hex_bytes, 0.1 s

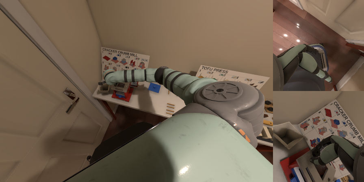R -166 570 442, 0 100 0, -9 0 100, 34, tips 13 16 104, 18 63 105, 3 63 105. L -260 945 -20, 34 51 79, 25 -86 44, 81, tips 13 10 103, 18 -89 104, 3 -90 105. Base. Head -29 57. Camera 1562, 0 84 54, 100 0 0

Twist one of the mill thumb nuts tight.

80980A8098008008009638008008008007E68008007F3801800800800800800800000800800800800800800800800800800800800800800
